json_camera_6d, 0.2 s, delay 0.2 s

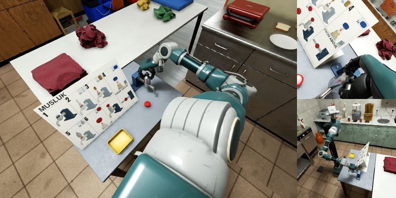R -8 -129 773, 2 53 85, -97 -21 15, 33, tips 13 23 124, 24 71 125, 6 71 125, -10 42 56, -21 41 51. Base. Head -57 57. Camera 727, 0 -54 -84
{"arm": {"position": [-0.008, -0.129, 0.773], "rotation": [-0.256, 0.821, -0.510, -0.966, -0.209, 0.150], "gripper": 0.033, "thumb": [0.013, 0.023, 0.124], "index": [0.024, 0.071, 0.125], "middle": [0.006, 0.071, 0.125], "ring": [-0.010, 0.042, 0.056], "little": [-0.021, 0.041, 0.051]}, "base": [0.000, 0.000, 0.000], "head": [-0.999, 0.998]}

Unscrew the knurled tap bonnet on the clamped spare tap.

{"arm": {"position": [-0.007, -0.127, 0.773], "rotation": [0.527, 0.711, -0.465, -0.850, 0.453, -0.271], "gripper": 0.018, "thumb": [0.018, 0.036, 0.121], "index": [0.023, 0.063, 0.123], "middle": [0.006, 0.061, 0.123], "ring": [-0.010, 0.043, 0.056], "little": [-0.021, 0.041, 0.051]}, "base": [0.000, 0.000, 0.000], "head": [-0.999, 0.997]}
